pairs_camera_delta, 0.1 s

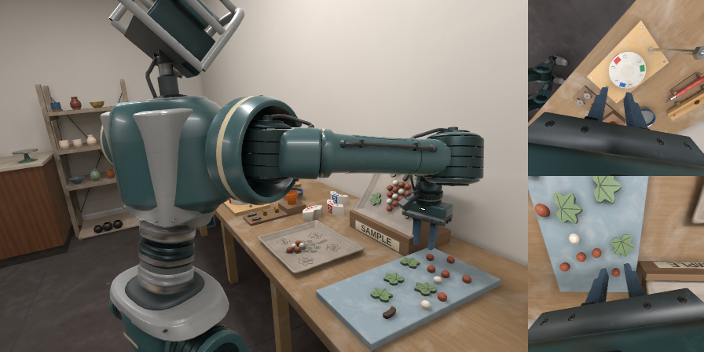R 441 183 858, 7 96 28, -62 -17 76, 29. L -134 -68 1404, 9 96 27, 52 -28 80, 30. Base. Camera 528, -8 -96 -27

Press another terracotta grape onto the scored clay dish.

R: position x=+26 y=+0 z=+16 rotation rx=+0.6 ry=+2.0 rz=+0.0 | L: position x=+0 y=+0 z=+0 | base forward=+0 left=+0 turn_left=+0.0
